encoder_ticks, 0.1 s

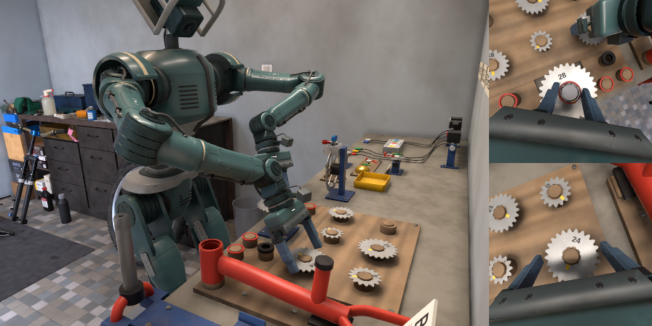R joints 77 37 -108 101 -139 62 89, 520 -159 34, 50 -3 -87, -9 -100 -1, 110. L joints 86 21 -109 120 -131 64 75, 384 -18 103, 37 -27 -89, -59 -81 1, 42. Torso joints 437. Base. Camera 777 -834 469, -50 82 -28, 86 51 -3
2919,2468,817,3194,462,2748,3061,110,3024,2292,803,3411,552,2778,2901,42,437,0,0,2048

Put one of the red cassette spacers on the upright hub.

2920,2469,817,3195,463,2748,3060,110,3012,2290,797,3403,538,2774,2903,37,437,0,0,2048
